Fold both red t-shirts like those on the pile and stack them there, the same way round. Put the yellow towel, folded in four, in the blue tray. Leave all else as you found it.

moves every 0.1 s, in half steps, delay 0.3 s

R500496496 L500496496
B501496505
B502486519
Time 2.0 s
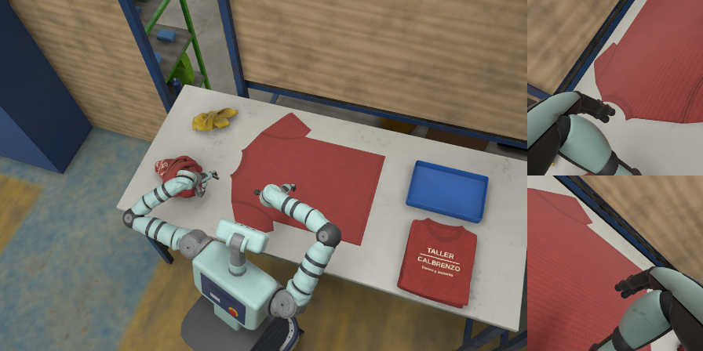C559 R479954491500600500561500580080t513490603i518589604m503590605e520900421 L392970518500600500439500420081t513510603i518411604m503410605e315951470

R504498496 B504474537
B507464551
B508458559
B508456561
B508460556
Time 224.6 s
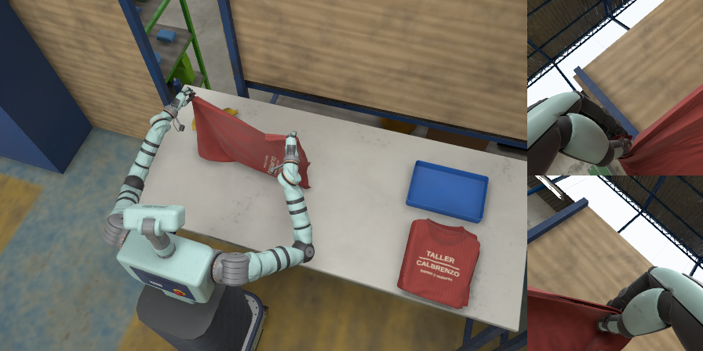C559 R490897530512552585507414551000t513532606i518542605m503539605e495935421 L382902596548552570470585457001t515466603i517452605m504453605e317931500

R482526461492498502500 L488546469494500504500
R482526461494498502500 L486542467494500504500
R484524463494498502500 L488538467494500504500e493536476
R484524463494498502500 L488536465496500504500
R486526461492498500500 L486534461496500504500
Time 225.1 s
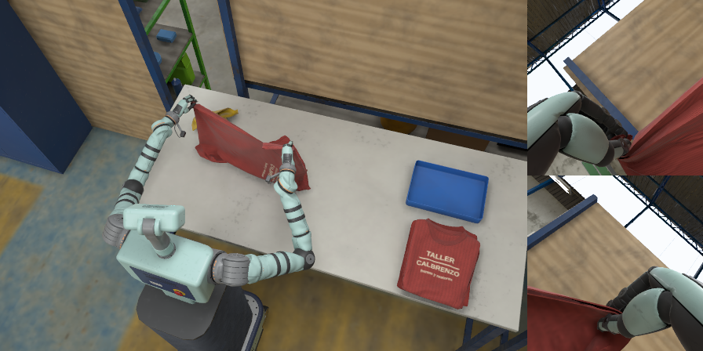C559 R485905522511558581508418557000t513532606i518542605m503539605e496939415 L380914592546558567467582452001t515466603i517452605m504453605e315936497

R486524461492498500500 L486532459494500504500
R486524459494498502500 L484528457494500504500
R486524459494498502500 L484528457494500504500
R486524459492498500500 L484530457494500504500
R484526459492498500500 L484532459494500506500
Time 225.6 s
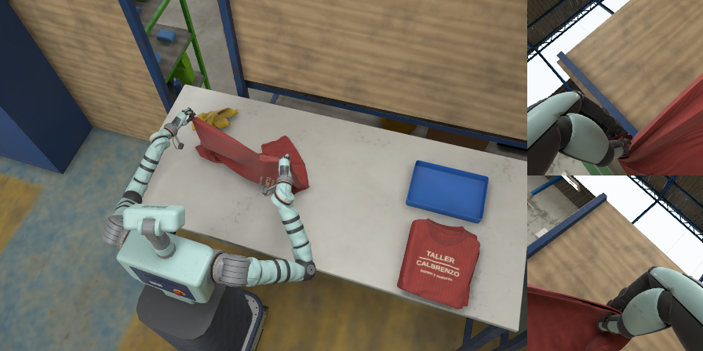C559 R481914511509563577507422563000t513532606i518542605m503539605e496943403 L376925581544563564464577448001t515466603i517452605m504453605e311948487

R484526459492496502500 L486532459494500506500
R486526461492496502500 L486532461494500504500
R486526461492496502500 L486530461494502506500
R484526461490496501500 L486530459492502506500
R484526461490496499500 L484532459492500506500
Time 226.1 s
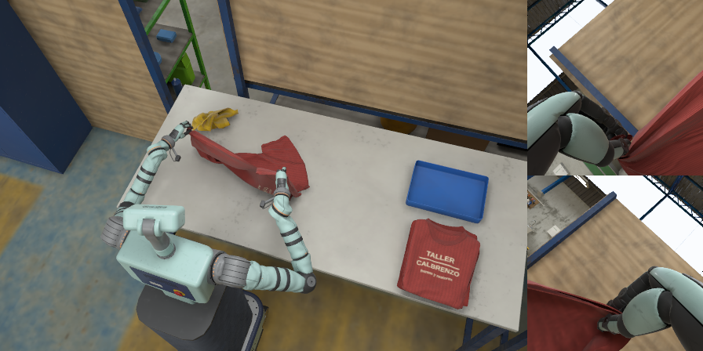C559 R478921501507568573506427568000t513532606i518542605m503539605e496945394 L373934571541568560461573444001t515466603i517452605m504453605e307954480

R486526459490496499500 L484530461492500506500
R486526459490496501500 L486530461492500506500
R486526459490496501500 L486530461492500506500
R486524461490496499500 L486530461492500506500
R488520469492498500500 L488524469494500504500
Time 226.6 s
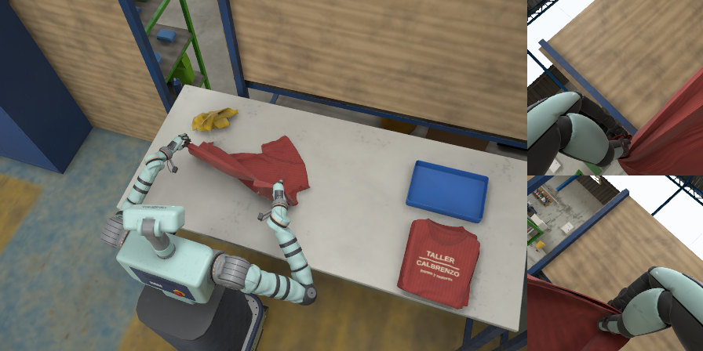C559 R474929490504574567504433574000t513532606i518542605m503539605e496944383 L369943560538575555457567439001t515466603i517452605m504453605e301959472

R491514479496498502500 L491516479496500502500
R495504490 L495506490
R498498496498500500500
hold
hold
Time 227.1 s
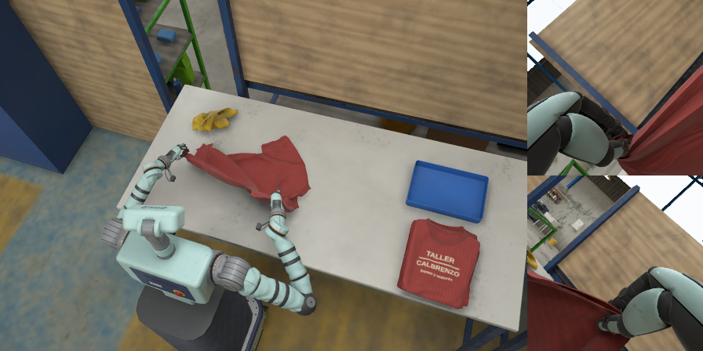C559 R471936482502578562503438578000t513532606i518542605m503539605e495943373 L366950552535579551456562435001t515466603i517452605m504453605e298962464

hold
hold
hold
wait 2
R500498502 L500498500
R502498504 L502498504 B498500500
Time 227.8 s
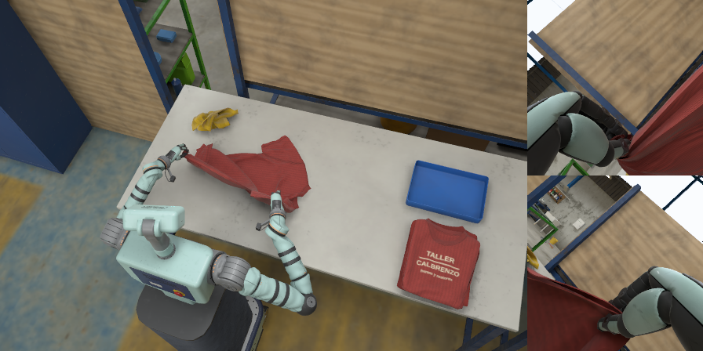C559 R471935482502579561503439579000t513532606i518542605m503539605e495943373 L366950552535579551455562435001t515466603i517452605m504453605e297962464

R504496506 L504496506 B495500500
R504496506 L504496506 B494501500
R502496506 L504496508 B493501500
R503496512 L505496514 B491501500
R507496518 L507496516 B490501500
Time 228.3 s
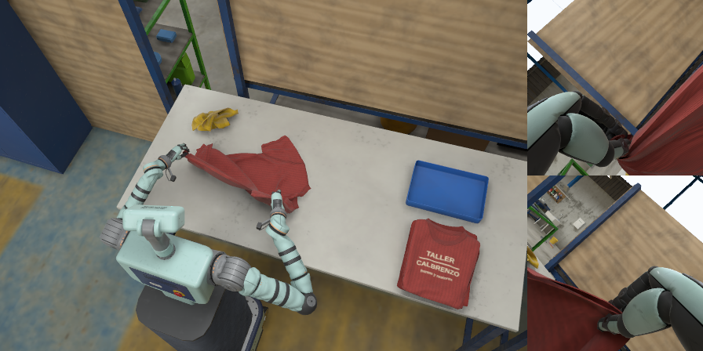C559 R471936483502579561503439579000t513532606i518542605m503539605e495943373 L366951552535579551455561435001t515466603i517452605m504453605e298962464

R509496519 L509498519 B489501500
R511498521 L511496521 B488501500
R511496521 L509496521 B487501500
R511496523 L509496523 B486501500
R511496525 L511496525 B485501500
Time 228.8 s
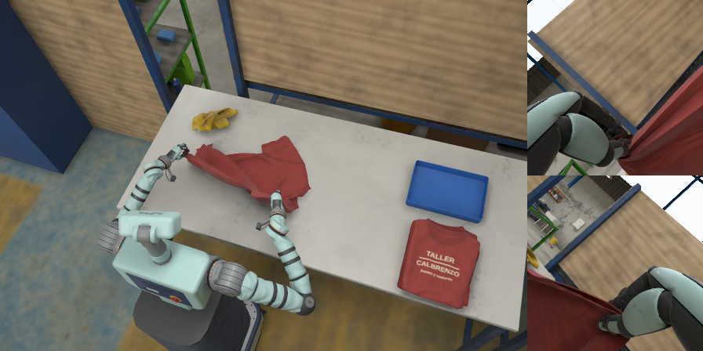C559 R471936483502579561503439579000t513532606i518542605m503539605e494942373 L366951552535579551455562435001t515466603i517452605m504453605e298960463

R511496525 L512496527 B485501500
R513496525 L512496527 B484502500
R512496527 L512496527 B484502500
R510496527 L512496527 B484501500
R512496527 L512496529 B484501500
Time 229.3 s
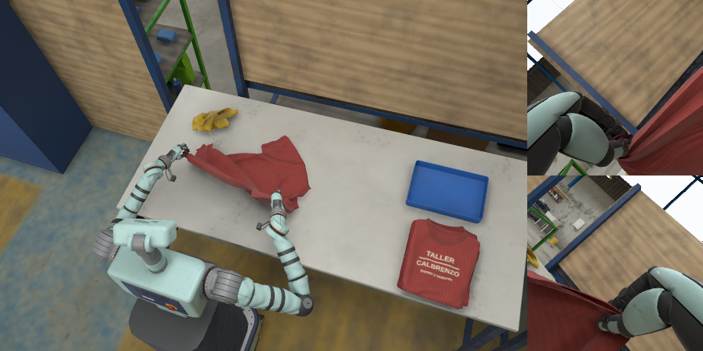C559 R471936482502579561503439579000t513532606i518542605m503539605e492942372 L366951552535579551455562435001t515466603i517452605m504453605e299958462

R514496527 L512496527 B484502500
R512496527 L513496525 B484502500
R511496525 L511496525 B485501500
R509496523 L509496525 B486501500
R511498523 L511496523 B486501500
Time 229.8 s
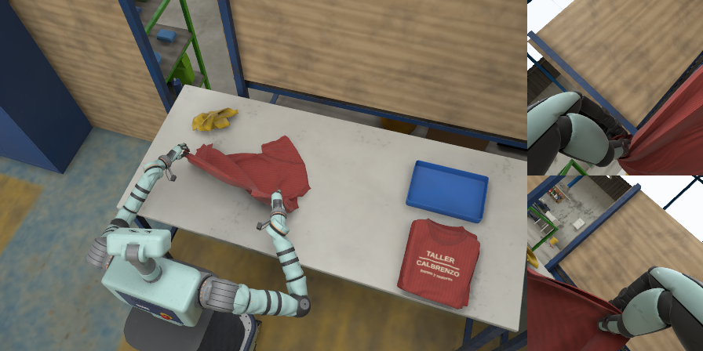C559 R471936483502579561503439579000t513532606i518542605m503539605e490940371 L366951552535579551455561435001t515466603i517452605m504453605e299954460

R511498523 L511496523 B487501500
R509494519 L509496519 B488501500
R507496516 L509496517 B489501500
R507496514 L507496514 B491501500
R505496512 L505496512 B492501500
